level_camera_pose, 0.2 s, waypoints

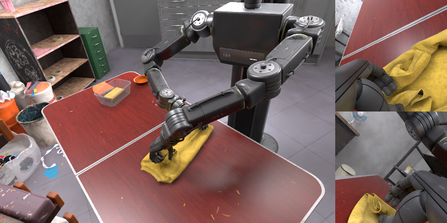R 85 597 666, 47 79 -40, 60 -62 -51, 21, tips 13 23 104, 18 57 105, 3 57 105, -10 57 102, -23 58 92. L -70 592 512, 14 99 -5, 92 -14 -37, 23, tips 13 -22 104, 18 -57 105, 3 -57 105, -11 -57 102, -23 -59 92. Base. Camera 619, -6 60 80, 99 10 0
R521649416547579460560438449021t500500500i500500500m500500500r500500500l500500500 L482648378514599495592486463023t500500500i500500500m500500500r500500500l500500500 B500500500

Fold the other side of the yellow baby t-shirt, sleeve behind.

R521649416547579460560438449024t500497500i500500501l500499500
